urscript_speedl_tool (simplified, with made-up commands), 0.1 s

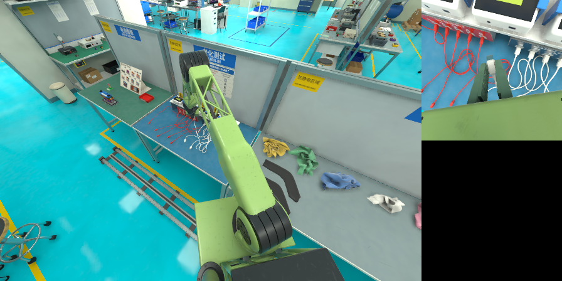R -157 920 1013, 3 87 50, 100 0 -6, 15. Base. Head -10 52. Camera 1088, 0 79 62, 100 0 0

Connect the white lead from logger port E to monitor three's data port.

speedl(in_tool([0.043, 0.004, 0.012, -0.29, 0.00, 0.51]), a=5)
rq_move(255)
set_base([0.000, 0.000, 0.00])
set_head([0.00, 0.00])
